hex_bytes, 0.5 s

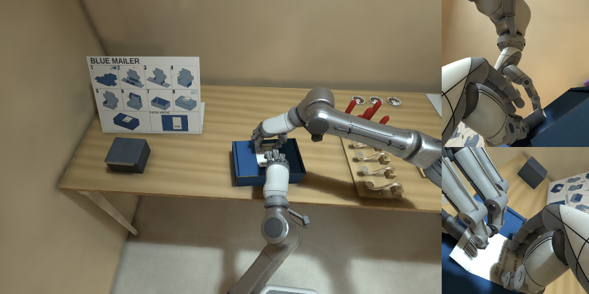R 157 652 474, -2 100 5, -100 -2 5, 35, tips 15 26 134, 24 77 135, 6 78 135, -12 79 132. L 166 635 400, -1 57 82, -8 82 -57, 21, tips 15 -29 134, 24 -66 135, 6 -66 135, -11 -66 131. Base. Camera 743, -1 81 59, 100 1 0

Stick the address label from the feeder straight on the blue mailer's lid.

8008008008008008008ED7EF7C97FF8008008008008008008008008007FE805803800800800CE37FA8188008007C18008007BC7FF8007B4800800800800
